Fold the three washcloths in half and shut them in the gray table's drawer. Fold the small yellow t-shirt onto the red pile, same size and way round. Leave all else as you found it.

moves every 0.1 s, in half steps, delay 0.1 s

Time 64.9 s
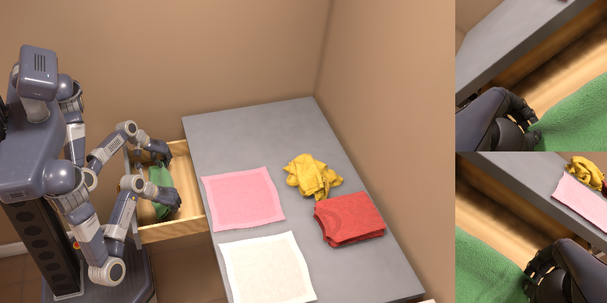C547 R443860515498599511597500523000t517544621i522560625m504558624r487555622l472558609e401838432 L430861568501600495403500477004t518458623i522438625m503441625r487445622l472443609e373807498

Rl500499500 Ll500501500
Rm501494497
Ri498483494r500499500 Lt502475488i500519493m500508497
Ll500501500
hold
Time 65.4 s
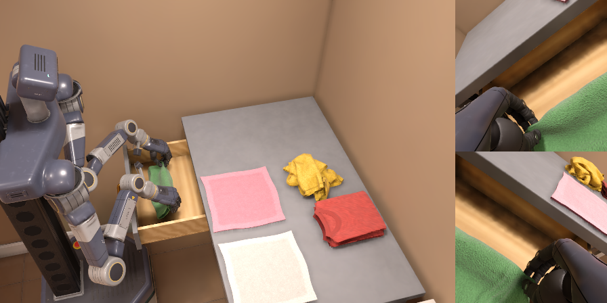C547 R443860516498599511597500523000t517544622i521560625m504558624r487555622l472557609e401838432 L430860568501600495403500477003t517458623i521439626m504441625r487446622l473444609e373807498

Rm500493497 Lm501509496r500501500
Rt502523489
R501502502 L502504501
R509512504 L511514503t501474487
R518522505i500482493r500499500l501499500 L518522505
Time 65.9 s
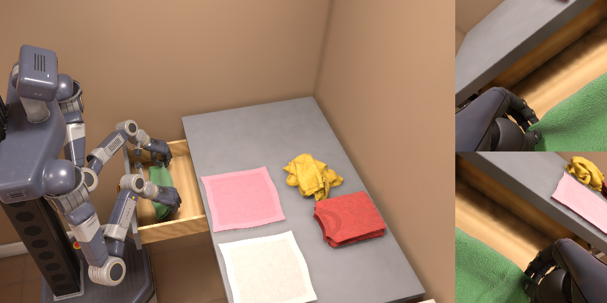C547 R444862516498599511597500523000t516545622i520560626m504558624r487554622l472557609e401838432 L432862568501600495403500477003t518458623i522439626m504441625r487447622l473445609e374807498

R521524507 L521524507
R518524505 L518524505
R511520503 L512520505
R507514502 L507516502
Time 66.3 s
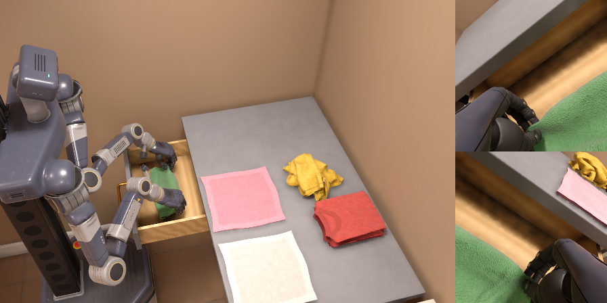C547 R448867517497599510597500523000t517545622i520560626m504558625r487553622l473556609e401838433 L436867569501600495403500477003t518458623i522439626m504441625r487447622l473445609e376810501

R507512502t502523488 L505514503
R507512502t502522489 L505510503t501475488
Rt501513494i500487495m501495498r500502500l500502500 L502506501t500484493i499514495m501506497r500498500l500499500
Rt499496500i500497499m500501500r500507500l499507500 Lt498501499i499504498m500499499r500493500l500493500
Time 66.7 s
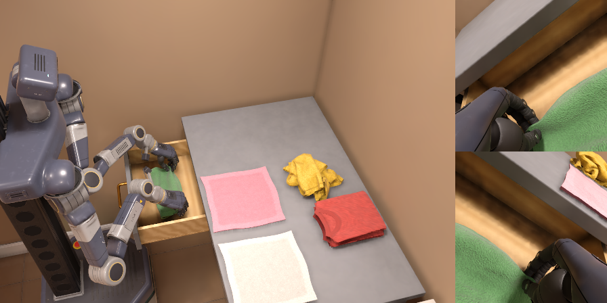C547 R449869517498599511597500523000t517544622i521560626m504558625r487554622l473556609e401838433 L437869569501600495403500477003t518458623i522439626m504441625r487447622l473445609e376811501

Rt498487502i500501499m500504500r500508500l500507500 L498498501t497510501i499499499m500496500r500493499l501493500
Rt498486503i500502500r500507500l500507500 Lt497511501r500492500l500493500
Rt498486503m500504501r500504500 Lt497510501i500499500m500497500l500496500
Rt499486501i500506500m500505500r500506500l500506500 Lt498511500i500495500m500495500r500493500l499493500
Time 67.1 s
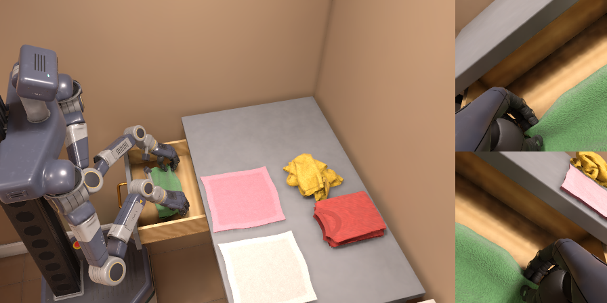C547 R449869517498599511597500523014t515533624i521562625m504562625r487562622l473564609e401839433 L437869569501600495403500477016t515469624i521438625m504437625r487438622l473437609e376811501

Rt499487500i500504500m500504500 Lt500505500i500496500m500496500
Lt500502500i500497500l500496500
Lt501498500r500499500
Rt500492500i500504500m500505500r500504500l500505500 Lt500502500i500496500m500496500r500496500l500496500
